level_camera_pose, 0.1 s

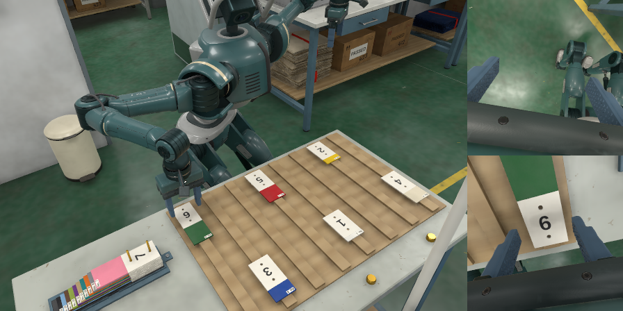R -172 713 662, -1 100 0, -87 -1 -50, 66. L 356 556 1356, 1 100 0, -47 1 -88, 110. Base. Camera 1570, -4 63 77, 100 6 0
R457678416499600500413499450066 L589639589501600500453501412110 B500500500

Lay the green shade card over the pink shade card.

R457679416499600499415499448066
